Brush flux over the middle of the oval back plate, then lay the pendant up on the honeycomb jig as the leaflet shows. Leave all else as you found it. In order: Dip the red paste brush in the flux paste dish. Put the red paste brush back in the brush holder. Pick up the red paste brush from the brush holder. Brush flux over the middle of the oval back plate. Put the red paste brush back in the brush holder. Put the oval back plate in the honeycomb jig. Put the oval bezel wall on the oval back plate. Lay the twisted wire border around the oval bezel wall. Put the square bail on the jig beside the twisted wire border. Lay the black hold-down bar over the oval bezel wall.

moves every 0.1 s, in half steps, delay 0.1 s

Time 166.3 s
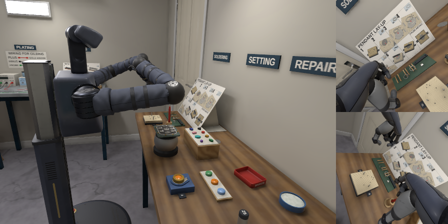C518 R479571524501600500567500574071t516488623i515605624m506544574r490540566l479539560e506544441 L484568575500600500401500484019t517477606i517430607m506457574r490460566l479461560e396545613

R537506492501506502500t500515501i500489501
R560510487500510500500t500515501
R575512485500512500500t500512500i500488500
R577512484500512500500t500512500i500487500
R571510486500512500500t500513500i500486500
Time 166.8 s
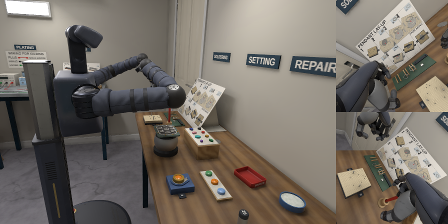C518 R493573522499600500573500568047t515506624i515591625m506544574r490540566l479539560e507548432 L484568575500600500401500484019t517477606i517430607m506457574r490460566l479461560e396545613

R555508491500508500500t500513500i500487500
R538506494500506500500t500510500i500488500
R519502496t500508500i500489500
Rt500499500i500498500
Rt500505499i500494499m500500497r500501498l500500498
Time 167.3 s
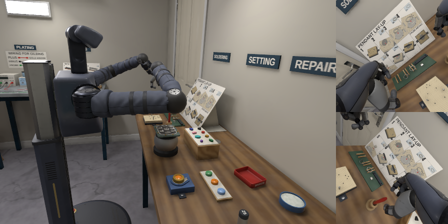C518 R504575520499600500577501564020t515522625i515571625m506544574r490540566l479539560e507550429 L484568575500600500401500484019t517477606i517430607m506457574r490460566l479461560e396545613

Rt500501500i500499500m500499500r500501500l500500499
R500500500t500504499i500496499m500499500r500500499
Rt500502500i500499500m500500501r500500501l500500501
R500506500t500503500i500498500
R497520499t500500501i500502501r500500501
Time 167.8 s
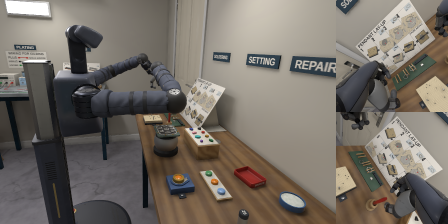C518 R504575520499600500577500564015t515525624i516568625m506543574r490540566l479539559e507550429 L484568575500600500401500484019t517477606i517430607m506457574r490460566l479461560e396545613

R497536499t500501500i500499500
R497546499t499500500i499500500e501518490
R499548498
R499542498
R500530500
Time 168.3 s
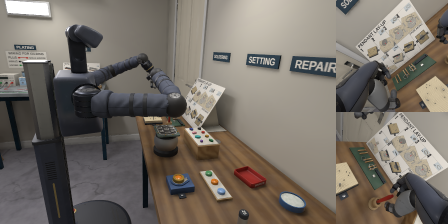C518 R503586520499600500577501564014t515526624i515568625m507543574r490540566l478539560e507555427 L484567575500600500401500484019t517477606i517430607m506457574r490460566l479461560e396544613

hold
R500502500
Rt500502500i500498500
Rt500505500i500496500
hold
Rt500504500i500496500
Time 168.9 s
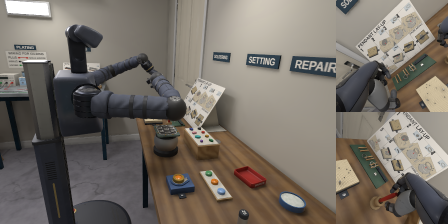C518 R504588520499600500577500564010t515529624i515566625m507543574r490540566l478539560e507556427 L484568575500600500401500484019t517477606i517430607m506457574r490460566l479461560e396544613

Rt500504500i500496500
Rt500504500i500496500
Rt500504500i500495500
Rt500504500i501495500
Rt500502500i500497500
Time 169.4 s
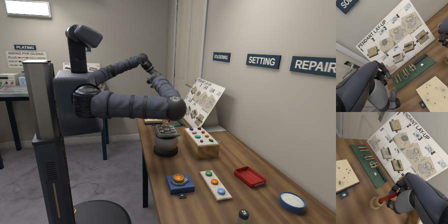C518 R504588520499600500577500564002t515535625i515560626m507543574r490540566l478539560e507556427 L484568575500600500401500484019t517477606i517430607m506457574r490460566l479461560e396544613

Rt501504499i501496499r500500499
Rt501508497i501492497m500500498r500500497l501500498
Rt501511496i502489496m500500497
Rm500500497r500500497l501501497
Rt501512496i502489496m500500497r500500497
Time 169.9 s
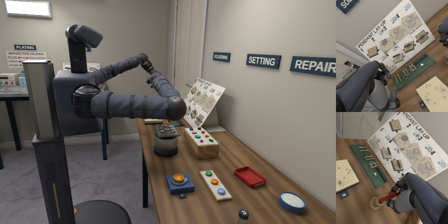C518 R504588520499600500577500564000t515536624i516558625m507544572r490540564l479539558e507556427 L484568575500600500401500484019t517477606i517430607m506457574r490460566l479461560e396544613

Rm500500497r500500497l501500498
Rm500500497r500500497l500500498
hold
Rt501507498i501494498m500500497r500501497l500500498
R500482500t500505499i500496499m500500497l500501498
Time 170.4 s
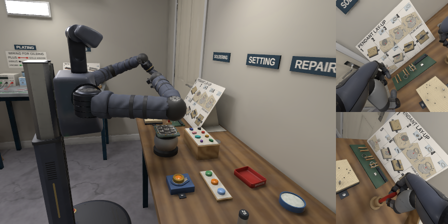C518 R504588520499600500577500564000t515536624i516559625m507544567r490540559l479540554e507556427 L484568575500600500401500484019t517477606i517430607m506457574r490460566l479461560e396544613

R500460500r500501499
R500440500m499500500l500501500
R501426497m500500501r500501501
R518432471500504500500
R539446437501510497500
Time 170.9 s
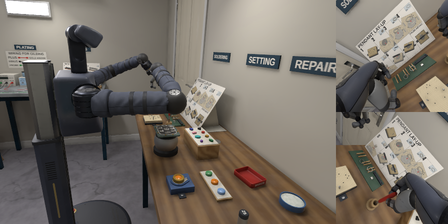C518 R505573517500600500578500563001t515536624i516559626m507544566r490542559l478541553e507549427 L484568575500600500401500484019t517477606i517430607m506457574r490460566l479461560e396544613

R555458413501514497500i501494498e490484417
R563468402501514497500e484490411
R563474399501514497500e479498410
R563478402501516497500t501506498e476502417
R563482402501516497500e472504421
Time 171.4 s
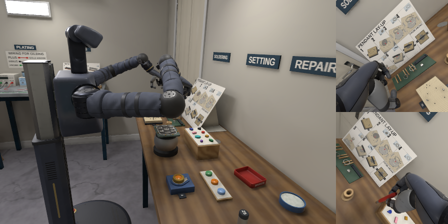C518 R522564491502600501586497551001t515536624i516559625m507544566r490542559l478541553e502547403 L484567575500600500401500484019t517477606i517430607m506457574r490460566l479461560e396545613

R563488399499516498500
R565492398501516497500
R566496400501516497500
R566500400500516496500i501494498
R565504398500516496500t501507498i501492498r500500499
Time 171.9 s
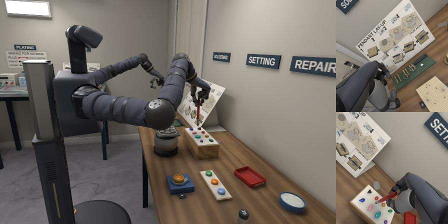C518 R542562461506600501593494536000t515536624i516559625m507544566r490542559l478541553e493550384 L484567575500600500401500484019t517477606i517430607m506457574r490460566l479461560e396545613

R565506398501516497500t501509497i501491497m500501499l500500499e463508450
R563508399501516497500t501510497i501490497m500501498r499501498e465500458
R563512399500516496500t502511497i502489497m500501498l500501498
R564516401500516496500i502489496m500500498r500501498
R564520401501516497500
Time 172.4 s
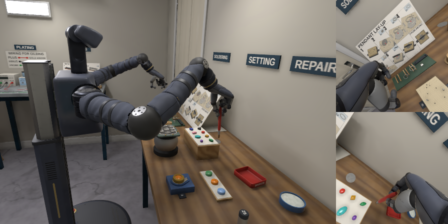C518 R561565432508600501597492522000t515536624i516558625m507545564r490543556l478542551e484552373 L484567575500600500401500484019t517477606i517430607m506457574r490460566l479461560e396544613

R564522401501516497500t501511496
R563524402500516496500
R563524402500516496500
R563524402501516497500
R563524402501516497500
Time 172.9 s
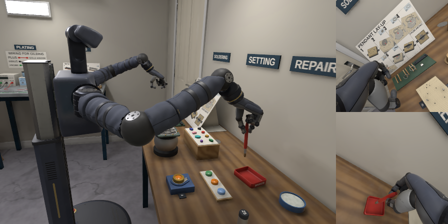C518 R579572405510599500599490506000t515536624i516558625m507545563r490543556l478542551e481554370 L484567575500600500401500484019t517477606i517430607m506457574r490460566l479461560e396544613

R563526402500516496500e510498508 Le500500500
R564524404500516496500
R561522410500514496500
R556522418500512496500
R544516437500510496500
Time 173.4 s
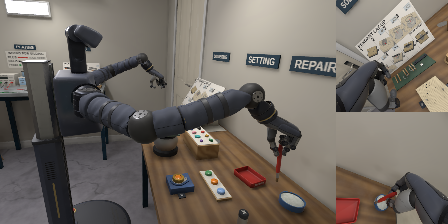C518 R594578381512599500599488494000t515536624i516558625m507545563r490543556l478542551e487554376 L484567574500600500401500484019t517477606i517430607m506457574r490460566l479461560e396544613

R529510459498508497500
R515502479499504498500
hold
Rt501508498i501493498
R499500503t501505499i500496499
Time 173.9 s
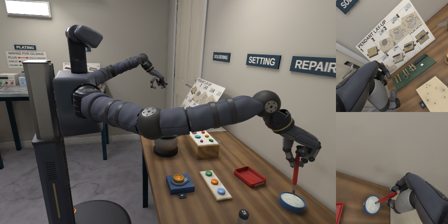C518 R598580375513599499599487491000t515536624i516558625m507545563r490543556l478542551e490554380 L484568575500600500401500484019t517477606i517430607m506457574r490460566l479461560e396544613

Rm500500502r500499502l501499502
R500510500
R500522500501502497500m500499503r500499502
R500524500
R499522498
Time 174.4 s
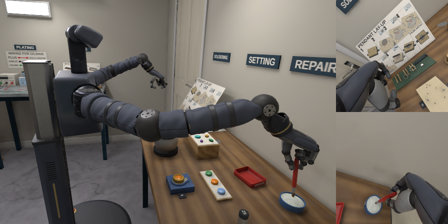C518 R598584375515599499598485490000t515536624i516559626m507544566r490542558l479541553e489556379 L484568575500600500401500484019t517477606i517430607m506457574r490460566l479461560e396544613

R500516500
R501512502
R499508503
hold
Rt500503499i501496499r500500501l500500501
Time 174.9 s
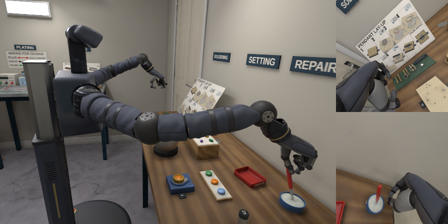C518 R598587376515599499598485490000t516541623i516555624m507544566r490542558l479541553e488557378 L484568575500600500401500484019t517477606i517430607m506457574r490460566l479461560e396544613

Rt499497501i500502501m499500506r500499506l500498505
R500498500t499500501i500499501m499500508r500499507l500498507
Rt499501501
R500498500t499503500i500496500
R500500500t500501501i500500501
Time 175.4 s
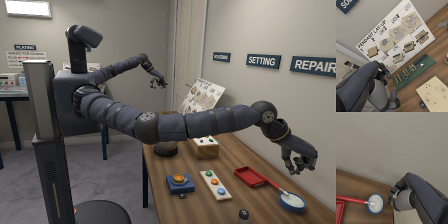C518 R598586375515599499598485490000t515541624i516554626m506544574r490541566l478539560e489557378 L484568575500600500401500484019t517477606i517430607m506457574r490460566l479461560e396544613

Rt500489503i499514503
Rt499471503i498531502
Rt500460500i499542498
Rt501461496i500537495
Rt501473495i501521496
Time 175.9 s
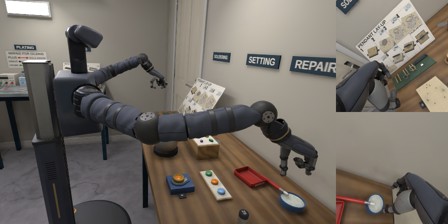C518 R598587375515599499598485490054t515502626i515597626m506544574r490541566l478539560e489557378 L484568575500600500401500484019t517477606i517430607m506457574r490460566l479461560e396544613

Ri500508498
Ri500502499
hold
hold
Ri500503499
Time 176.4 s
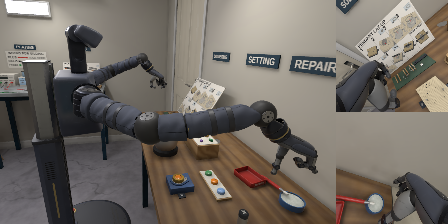C518 R598587375515599499598485490070t515488623i515602625m506544574r490541566l478539560e489557378 L484568575500600500401500484019t517477606i517430607m506457574r490460566l479461560e396544613

hold
hold
hold
R498502501498500501500t500511502i500494501
R499502503t500516501i500488501
R500504504496498500500t500515498i500489501
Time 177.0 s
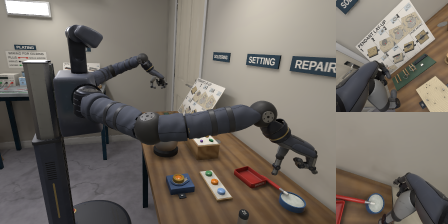C518 R598587376514599498599486490053t515500624i515593627m506544574r490541566l478539560e489557378 L484567575500600500401500484019t517477606i517430607m506457574r490460566l479461560e396544613

R500506507494498501500t500511492i500493498
R500510507491498501500t500512485i500492489
R499512510489496502500t500510486i500490484
R498514513486496504500t501511490i501490485
R500514516486496504500t501510496i501490492
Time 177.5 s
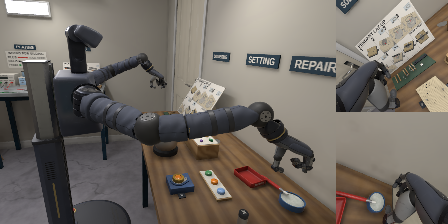C518 R598590378512598488599487495027t516519607i516577609m506544574r490541566l478539560e489558379 L484567574500600500401500484019t517477606i517430607m506457574r490460566l479461560e396544613

R500516516485496502500i502490497
R500518516483496503500i501494499
R500518516483494503500t500500499i501495500
R499518517481494504500t500499500i500496500
R499520517481496504500t500501500
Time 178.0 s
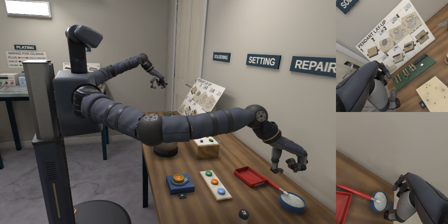C518 R598595382511596474599489501017t517523606i517568608m506544574r490541566l478539560e490559380 L484567575500600500401500484019t517477606i517430607m506457574r490460566l479461560e396544613

R500520519481494504500t501503500
R501520518481494504500t500502500
R501520518483496503500t500502499i500497499m500500499l501500499
R499518517483496503500t500502500i500499500m501500500
R499518517483494503500t500502499i500498499
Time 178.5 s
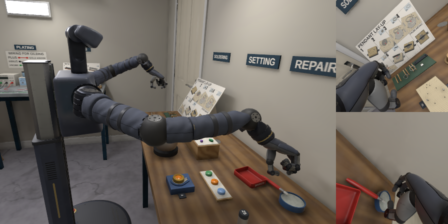C518 R598600386509591458600493507013t517527606i517565607m506544574r490541566l479539559e492561383 L484568575500600500401500484019t517477606i517430607m506457574r490460566l479461560e396544613

R499518514484494505500t500501500i500501500m500500501
R499516514486496504500
R498514513488496503500
R500514512488496503500
R501512509489498502500
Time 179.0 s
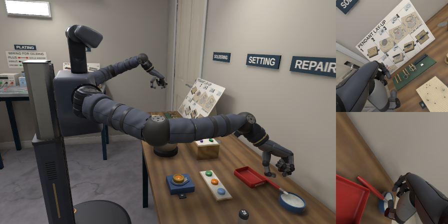C518 R598605390508584446599498513012t517528606i518566607m506544575r490541566l479539559e494562386 L484567575500600500401500484019t517477606i517430607m506457574r490460566l479461560e396544613

R500510507492498502500
R500508507492498502500
R500506507494498501500
hold
hold
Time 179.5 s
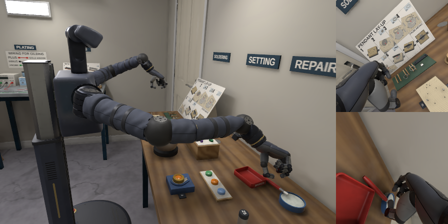C518 R598606391508581442599500514012t517528606i518566607m506544575r490541566l479539559e495563388 L484568575500600500401500484019t517477606i517430607m506457574r490460566l479461560e396544613

hold
R498514501
R498526504
R500526504
R499520503
R498516501
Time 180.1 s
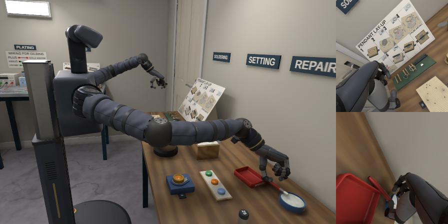C518 R597611392508581442599500514012t517528606i518566607m506544575r490541566l479539559e495565388 L484568575500600500401500484019t517477606i517430607m506457574r490460566l479461560e396544613

R500514500499500498500
R500514500
R500512500
R500508500
hold
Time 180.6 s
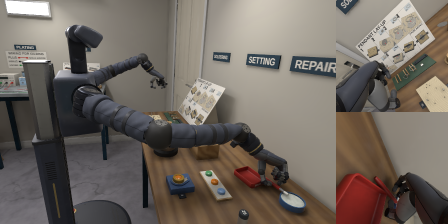C518 R597615392509581442599500514012t517528606i518566607m506544575r490541566l479539559e494566388 L484568575500600500401500484019t517477606i517430607m506457574r490460566l479461560e396544613

hold
Rt500504500i500496500
hold
Rt501504500i501495500
Ri501495500
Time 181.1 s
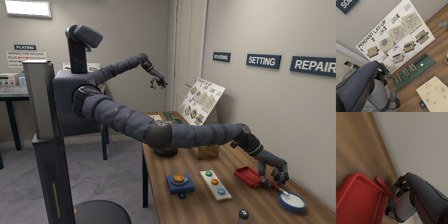C518 R597615392509581442599500514006t517532606i518562608m506544575r490541566l479539559e494566388 L484568575500600500401500484019t517477606i517430607m506457574r490460566l479461560e396544613

Rt500502500i500495500
Rt500502500i500495500
Rt500503500i501495500
Rt500499500i500499500
Rt500501499i500498499m500500499r500500499
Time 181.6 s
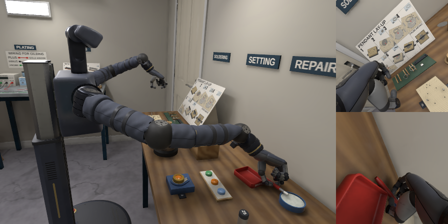C518 R597615392509581442599500514003t517533607i519557608m506544574r490541566l479539559e495566388 L484568575500600500401500484019t517477606i517430607m506457574r490460566l479461560e396544613

Rt500503498i500497498m500500497r500500497l500500498
Rl500500497
Rt501504499i501496498m500500497r500500497
Rm500500497r500500497l501500497
Rm500500497
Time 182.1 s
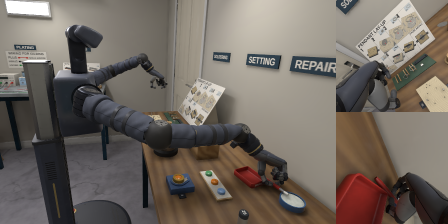C518 R597615392509581442599500514001t518534606i519557608m506544570r490541562l479539556e494566388 L484567575500600500401500484019t517477606i517430607m506457574r490460566l479461560e396544613

Rt500504498m500500497r500500497l500501498
R500496500
R500492500m500500497r499501498l500501499
R500486500
R500482500m500501498l500501499
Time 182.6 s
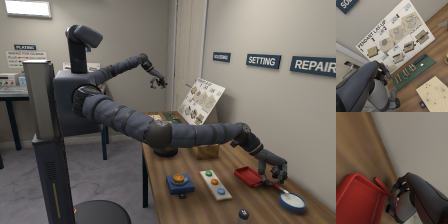C518 R597613392509581442599500514001t518534606i519557608m506544566r490541558l479540553e494566388 L484568575500600500401500484019t517477606i517430607m506457574r490460566l479461560e396544613

R500478500r500501499l500501499e501482497
R500476500e501484497
R499476498
R500480500
R500488500
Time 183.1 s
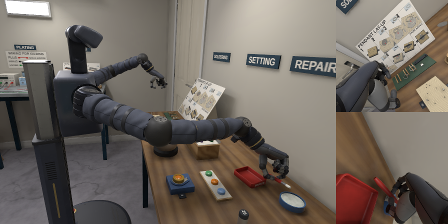C518 R597607391509581442599500514002t518534606i519557608m506545565r490542558l478541552e494563387 L484568575500600500401500484019t517477606i517430607m506457574r490460566l479461560e396545613

hold
hold
R500498500
R500492500e501492502 L500494500e500494500
R500482500e501482502 L500482500e500482500
R498472501e501472502 L500470500e500470500
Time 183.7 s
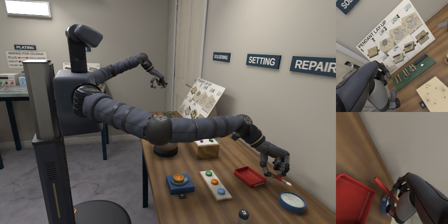C518 R597604392509581442599500514002t518534606i519557608m506545565r490542558l478541552e494561387 L485565575500600500401500484019t517477606i517430607m506457574r490460566l479461560e396543613

R498460501e500460500 L497462499e500460500
R498452501e501450502 L497452499e500452500
R500444500e500450500 L498444501e502450499
R500442500e500452500 L500444500e502450499
R500448500e500454500 L500448500e502452499
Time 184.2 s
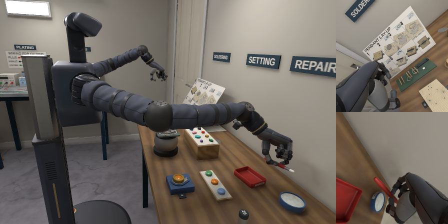C518 R597591392509581442599500514002t518534606i519557608m506545565r490542558l478541552e494548387 L484552574500600500401500484019t517477606i517430607m506457574r490460566l479461560e396530612

R500456500e501456502 L500456500e500456500
R499456498e501456502 L500456500e500456500
R500458500e500456500 L500456500e500456500
R500460500e500456500 L500458500e500458500
R500458500e500458500 L500458500e500458500
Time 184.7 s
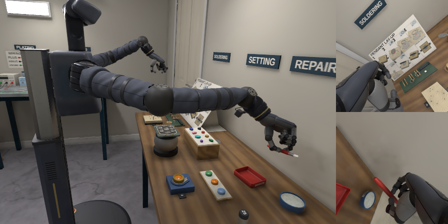C518 R597579392509581442599500514002t518534606i519557608m506545565r490542558l478541552e495536387 L484539574500600500401500484019t517477606i517430607m506457574r490460566l479461560e396517612

R500456500e500458500 L500458500e500458500
R498456501e500458500 L498458501e500458500
R498458501e500458500 L498458501e498458501
R499460498e501458502 L500460500e498458501
R500468500e501460502 L500468500e498460501
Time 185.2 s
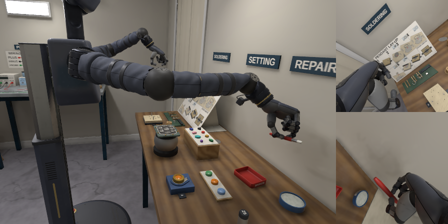C518 R597567392509581442599500514002t518534606i519557608m506545565r490542558l478541552e494524387 L484528575500600500401500484019t517477606i517430607m506457574r490460566l479461560e396506612

R500480500e501470502 L500480500e497470499
R500492500 L500492500e500490500
R500496500
L500498500
hold
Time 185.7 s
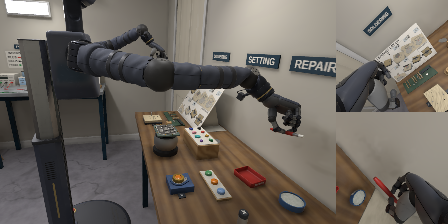C518 R597565392509581442599500514002t518534606i519557608m506545565r490542558l478541552e494520387 L484525575500600500401500484019t517477606i517430607m506457574r490460566l479461560e396502613

hold
R487496517504502500500
R473492537513504499500
R457490556520504498500
R446486569523506496500
R441486577526506496500
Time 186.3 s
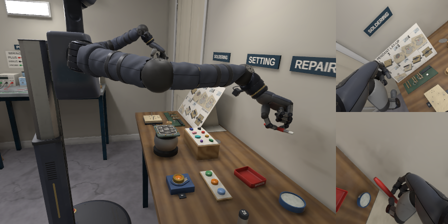C518 R589563404509588453599496511002t518534606i519557608m506545565r490542558l478541552e491520382 L484525575500600500401500484019t517477606i517430607m506457574r490460566l479461560e396502613

R439488581527506498500
R439488581528508497500
R440488582528508497500
R439488581527506498500e492498491
R439488581527506498500t501503499m500500499e498494497
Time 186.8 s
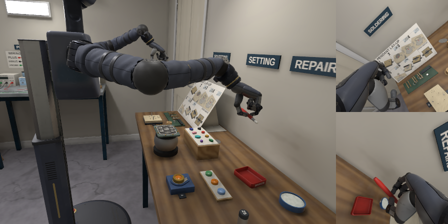C518 R573560425510596474599490503002t518534606i519557608m506545565r490542558l478541552e488520378 L484525575500600500401500484019t517477606i517430607m506457574r490460566l479461560e396502613

R440490582528508497500
R439492581528508497500
R439496581530506496500
R440500580532508495500
R438504579535508496500
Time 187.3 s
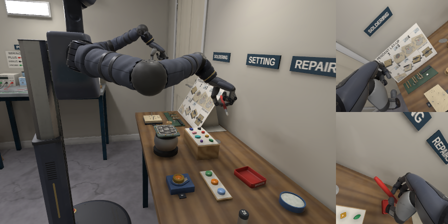C518 R555558450514599503599486492002t518534606i519557608m506545564r490542558l478541552e488522378 L484525575500600500401500484019t517477606i517430607m506457574r490460566l479461560e396502613

R438504579537508496500
R438508579537508496500e506514510
R439510578536508495500
R438512579536510495500
R438514579536510495500
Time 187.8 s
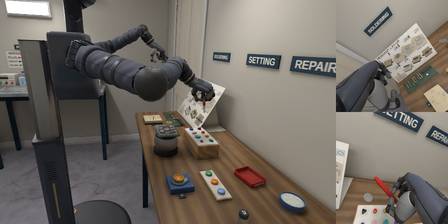C518 R539560471520592532597486480002t518534606i519557608m506545564r490542558l478541552e490528382 L484525575500600500401500484019t517477606i517430607m506457574r490460566l479461560e396502613

R438514579538508494500
R438514579538508494500e514546543
R438512579536508495500e514552555
R438514579536510495500e511562566
R439520578536510495500e504568570
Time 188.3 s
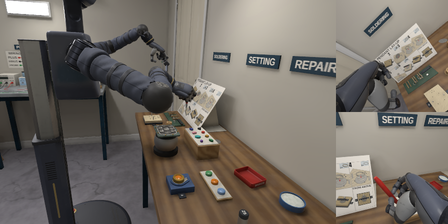C518 R522563494529574560594490467002t518534606i519557608m506545564r490542558l478541552e493543396 L484525574500600500401500484019t517477606i517430607m506457574r490460566l479461560e396502613

R444522573536508495500e494570569
R454530563530506496500e485566560
R462536553523506496500e482558552
R469542546521506497500e480550545
R473546544521504497500e473550537
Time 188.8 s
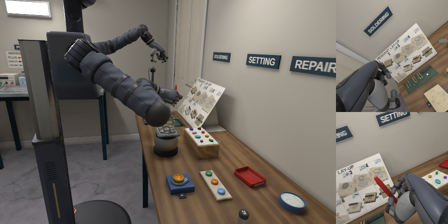C518 R509572514538552577591497458002t518534606i519557608m506545564r490542558l478541552e490560413 L484525575500600500401500484019t517477606i517430607m506457574r490460566l479461560e396502613

R477548539519504496500e458560527
R481548530515504498500e446564518
R489542516509502499500e449552505
R494534506
R498520501
